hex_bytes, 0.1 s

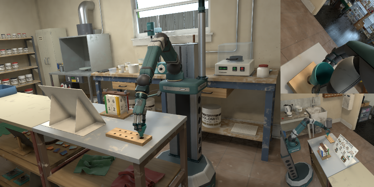R -33 442 1021, -2 100 2, -38 1 -93, 51, tips 16 11 124, 24 76 125, 6 77 125. Base. Camera 1346, -2 26 97, 100 8 0

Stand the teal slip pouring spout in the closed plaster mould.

77D7B27AC7FE8018339FE800800800800800800800800800800800800
